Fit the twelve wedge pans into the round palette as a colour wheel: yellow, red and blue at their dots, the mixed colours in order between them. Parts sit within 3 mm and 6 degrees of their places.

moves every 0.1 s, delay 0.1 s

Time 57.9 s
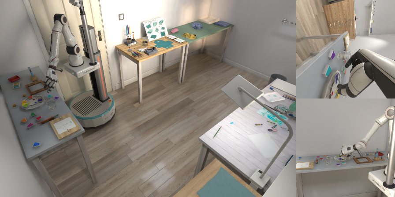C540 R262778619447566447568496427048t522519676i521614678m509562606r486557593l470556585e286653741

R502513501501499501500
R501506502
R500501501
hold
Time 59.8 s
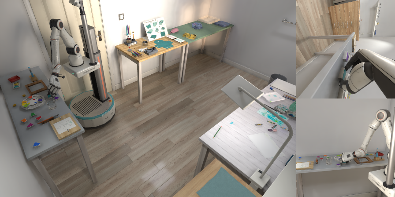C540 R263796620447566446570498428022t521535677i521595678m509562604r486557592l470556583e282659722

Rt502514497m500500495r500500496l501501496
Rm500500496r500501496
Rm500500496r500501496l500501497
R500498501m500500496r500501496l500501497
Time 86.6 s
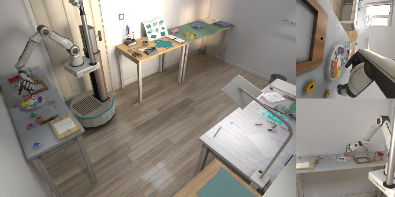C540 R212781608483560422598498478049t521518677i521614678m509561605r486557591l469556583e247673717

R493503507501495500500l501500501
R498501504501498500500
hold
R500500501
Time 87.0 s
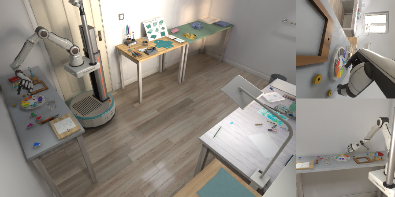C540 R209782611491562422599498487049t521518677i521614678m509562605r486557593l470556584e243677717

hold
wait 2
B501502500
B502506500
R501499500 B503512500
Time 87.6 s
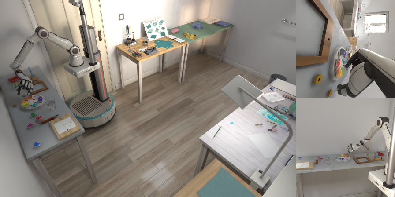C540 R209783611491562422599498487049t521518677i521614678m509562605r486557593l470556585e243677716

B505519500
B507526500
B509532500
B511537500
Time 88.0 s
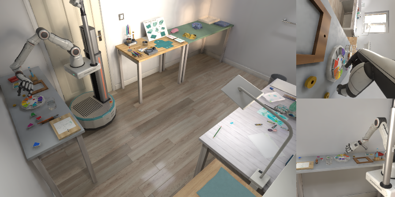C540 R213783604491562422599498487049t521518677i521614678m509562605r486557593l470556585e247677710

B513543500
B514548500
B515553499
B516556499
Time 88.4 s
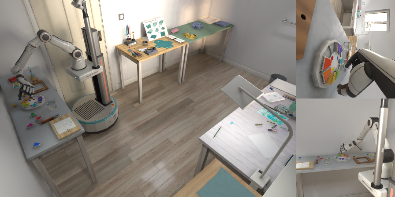C540 R223783588491562422599498487049t521518677i521614678m509562605r486557593l470556585e258677694

B517560500
B518562500
B519566500
B519568500
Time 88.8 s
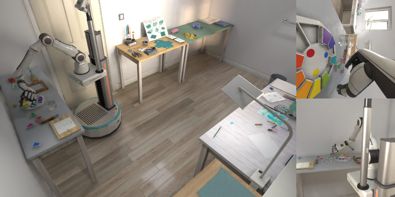C540 R238783565491562422599498487049t521518677i521614678m509562605r486557593l470556585e272677671

B519569500
B520570499
B520570499
B520569500
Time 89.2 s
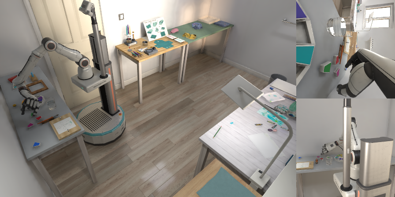C540 R254783539491562422599498487049t521518677i521614678m509562605r486557593l470556585e289677645

B519568500
B519567500
B519565500
B518561500
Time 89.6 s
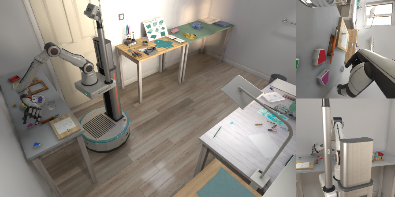C540 R271783513491562422599498486049t521518677i521614678m509562605r486557593l470556585e306677619

B516558499
B515555499
B514549500
B513544500
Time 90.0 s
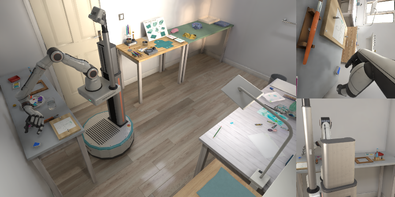C540 R285783491490562422599498486049t521518677i521614678m509562605r486557593l470556585e320677597

B511539500
B509534500
B508528500
B506521500
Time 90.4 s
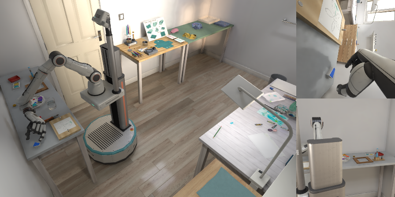C540 R295783475490562422599498486049t521518677i521614678m509562605r486557593l470556585e330677581

B505515500
B503508500
hold
hold
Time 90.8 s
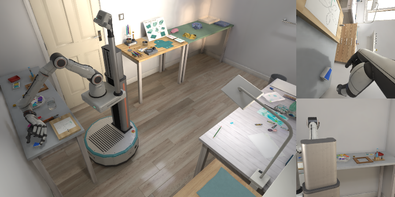C540 R299783469490562422599498486049t521518677i521614678m509562605r486557593l470556585e334677575

hold
hold
R497491504501496500500
R494484508501492500500
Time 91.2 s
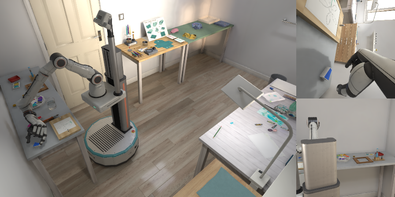C540 R299783469491562422599498486049t521518677i521614678m509562605r486557593l470556585e333677575

R489489513502488500500
R487502515503485500500
R489511512503488500500
R494514507502493500500
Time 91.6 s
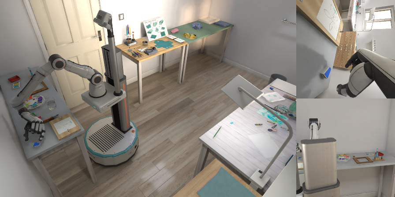C540 R295779474503564424600498503049t521518677i521614678m509562605r486557593l470556585e329681574

R498509504
R499504502
hold
hold
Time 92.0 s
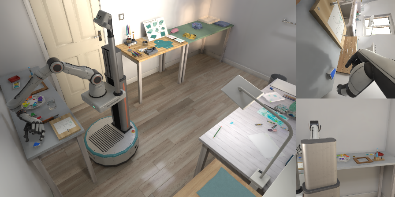C540 R294784476508566425600498509049t521518677i521614678m509562605r486557593l470556585e326685573

hold
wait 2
R500509501t500506500i500494500
R500519501t500512500i500489500
R501525501t500512500i500488500
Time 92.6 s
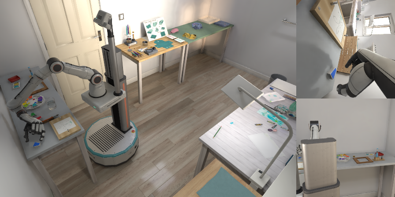C540 R294785476508566425600498509047t521519677i521613678m509562605r486557593l470556585e325686572

R501523501t500511500i500487500
R501518502t500510500i500488500
R500510501t500509500i500494500
R500504501t500503500
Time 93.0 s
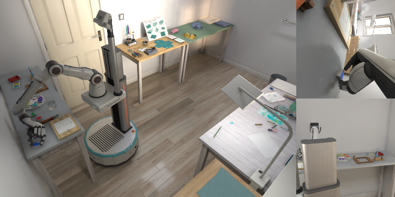C540 R294795476508566425600498509024t521534677i521597678m509561605r486557593l470556585e322691570

R500501501t502502499i501494498
R501501501t502506498i501488497m500500496r500500496l500500497
Rt503511497i502485496l501500496
Ri501487497m500500495r500500496l501501496
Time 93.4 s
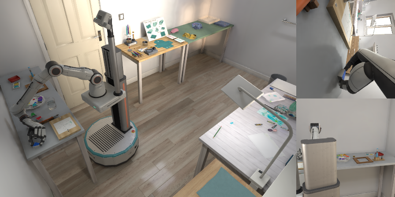C540 R294797476508566425600498509022t520535676i522595678m509562604r486557592l470556584e322692570

Rt502512498m500500495r500500496l501501496
Rr500500496
Rm500500496r500501496l500501497
R500498502t503512498m500500496r500501496l500501497
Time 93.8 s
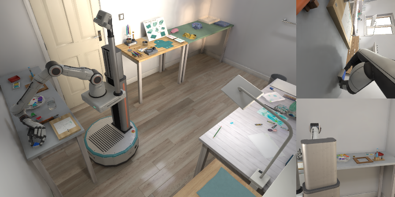C540 R294797476508566425600498509021t520535676i521594678m509562598r486557587l470557578e322691570

R499489505500503500500
R498480509500508500500t503510498i502490498m500500496r499501496l500501497
R496476516499514500500t500509498i501491498m500501496l500501497
R495478524500520500500t500507499i501492499r499502498
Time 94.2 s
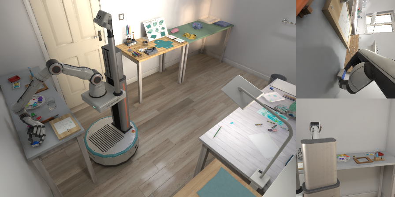C540 R293793477504566425600498503022t522535676i521594678m509562593r486558582l469558575e324687573

R493481529500525500500t500506499i501493499m500502498r500502499l500501499
R492485530500527500500t500507499i501492499r500502499
R492489530500526500500t500509498i501491498
R492491530500527500500t500511498i501490498
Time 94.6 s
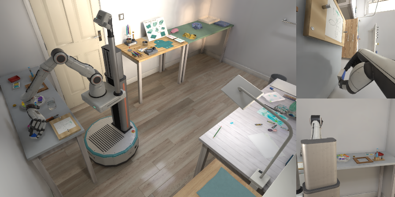C540 R289785489477565428595498468023t522535677i521594678m509564589r486560580l469559573e334671585

R492492530500527500500t500512497i502488497
R492493529500527500500
R491494528500527500500
R491495528500528500500
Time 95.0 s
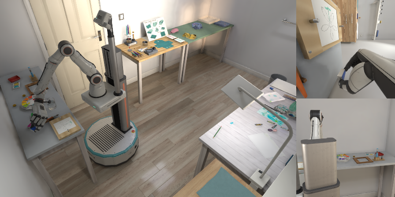C540 R283782502451565442575498434023t521535676i521594678m509564589r486561580l469560573e347661595

R491495527500528500500t501512498
R491496526500527501500
R491496525500525501500
R491497523501524500500
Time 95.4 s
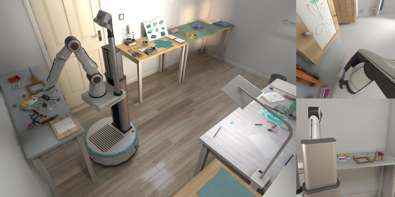C540 R278780515432566467541497409023t521535676i521594678m509564589r486561580l469560573e359655601

R491497520501523500500
R491497518500521501500
R492497517500519501500
R491497516500518501500
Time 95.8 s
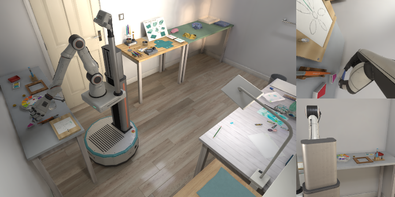C540 R274780526425566492509497400023t521535676i521594678m509564589r486561580l469560573e366653604

R491498516500518501500
R491498516500518501500
R491497515501518501500
R489497516501519501500
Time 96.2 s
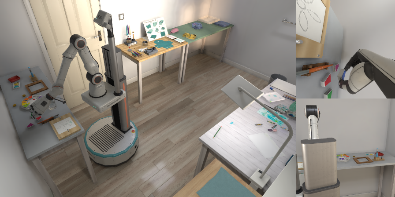C540 R270780535426566512482497402023t521535676i521594678m509564589r486561580l469560573e368653604

R488498517500520501500
R487499520500522501500
R486499521501524501500
R485499523501526501500
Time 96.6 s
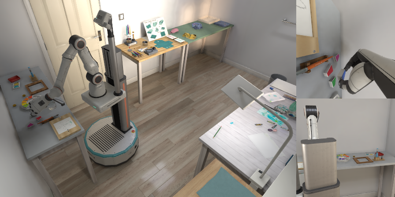C540 R266780544433567533454497411023t521535676i521594678m509564589r486561580l469560573e367654601

R484499524501527501500
R483500526502528501500
R483500527502528501500
R482501527501528501500
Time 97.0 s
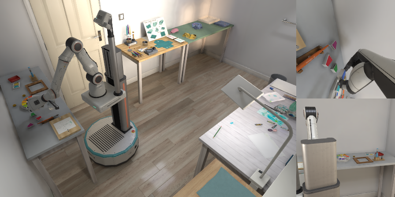C540 R261780557451567556423498436023t521535676i521594678m509564589r486561580l469560573e361656595

R482501527501527501500
R482501528502527501500
R481501529502528501500
R481502529502528501500
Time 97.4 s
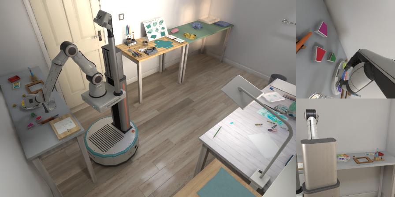C540 R255781570478567571404498472023t521535676i521594678m509564589r486561580l469560573e352661588

R481503530502528500500
R482503528501526500500
R485504525501522501500
R488503520502517501500
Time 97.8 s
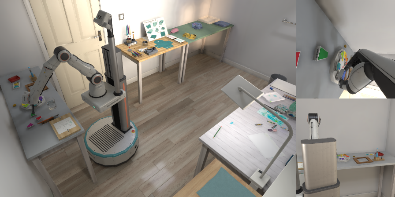C540 R249783583509567574401499513023t521535676i521594678m509564589r486561580l469560573e339669583

R491503514502512500500
R494503508501507501500t500510498i501490498
R498502504501503501500t500509498i501491498
R500500502t500505499i501495499
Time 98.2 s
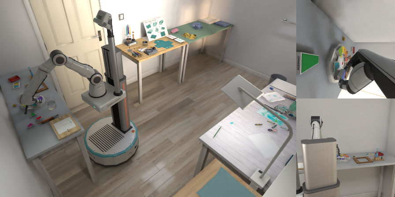C540 R246785589523566571405498532023t521535676i521594678m509564589r486561580l469560573e331675582

Rm500500501r500500501l501499501
Rm500499502
Rr500500502l501499502
hold
hold
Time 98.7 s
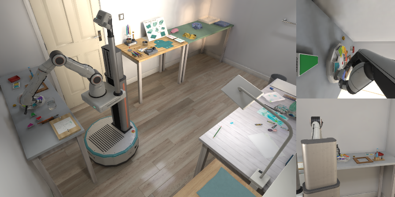C540 R246785589523566572405498533023t521535676i522594678m509563591r486560582l469558574e330675582

hold
Rm500500502r500499500
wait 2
R500504499500501498500
R499508497499501495500
R499509498499501494500
R501507500498500495500i500494498
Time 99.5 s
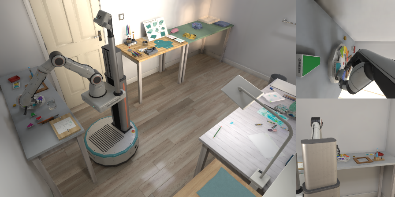C540 R246787588526565571406501533023t521535676i522595678m509563593r486560582l469558575e329677581

R501506501498500496500m500500499r499501499
R500505501t501506499
R499503501499500499500t501505499i501495499
R499502501500500500500
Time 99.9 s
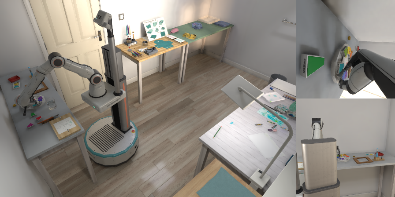C540 R246791588531565570406508534023t521535676i521594678m509563592r485560582l469558575e327679581

R498501502501500502500m500500501
R499501502502500505500t500506499i501494499
R501501501502500507500t500508499i501493499m500500499l500500499
R503502499502499507500t500509498i501491498m500501498r500501498l500501499
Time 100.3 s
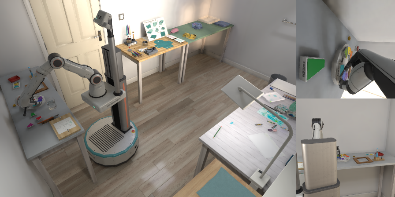C540 R245792589529564571406505534023t521534676i522594678m509563592r485560582l469558575e326680580

Rt500508499i500493499m500501497l500501498
R501501500501500501500t500505499i500495499m500500499r500500499l501500499
Rm500500501r500500501l501499501
Rr500499501
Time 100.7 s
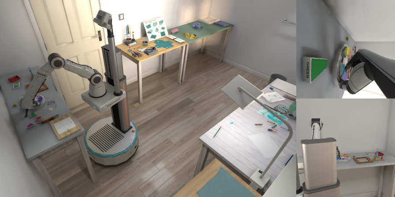C540 R245792588524565572406498533023t521535676i521594678m509564590r486561580l469559573e327680579

Rt501504499i501496499m500500501r500500501
Rt500502500i500499500m500500499r500500499l500500499
R501500501t500499500i500501500l500501499
Rt500499500i500501500
Rt500498500i500502500
Rt500498500i500503500
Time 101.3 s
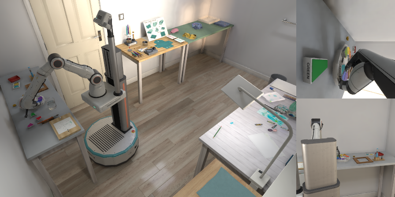C540 R245793588524564572406498534025t521533676i521595678m509564590r486560581l468559573e327680579

R501498501t500494500i500508500m500499502r500500502l501499502
R501495501t500488500i500516500m500499508r500500505l500499502
R501490500t500485500i500518500m500498510r500499505l501497505
R502483496500498500500t500491500i500511500m500499510r500496506l502496505
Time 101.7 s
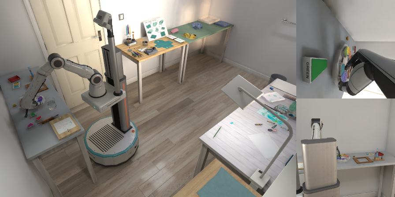C540 R245792589524564572406498534036t521526676i521605678m509562593r486560583l469558575e327680579

R504477490500494500500t500497500i500503500m499500507r500497506l502497505
R508476478500486500500t501501500r500498505l501499504
R511478467500479500500m500500502
R514483460500475501500m500500501r500500503l500500502
